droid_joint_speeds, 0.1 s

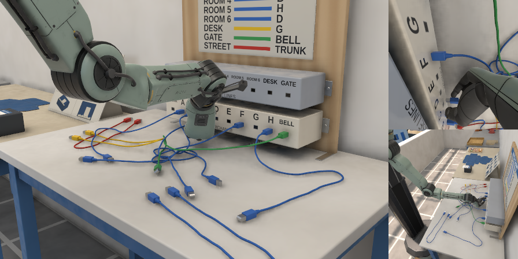R joints -18 26 60 39 -60 127, 714 351 66, 47 87 -13, -15 -6 -99, 15, tips 18 33 148, 20 81 150, 8 53 82, -13 50 75. Torso joints 757. Base. Camera 50 -609 366, 53 80 -27, 83 -56 -2

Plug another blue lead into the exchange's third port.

[-0.04, -0.13, 0.15, 0.03, 0.14, -0.06, 0.88, 0.000, 0.000, 0.000, 0.000, 0.000, 0.000, 0.000, 0.000, 0.000, 0.000, -0.013, 0.018, 0.000, 0.000, 0.000, 0.00]
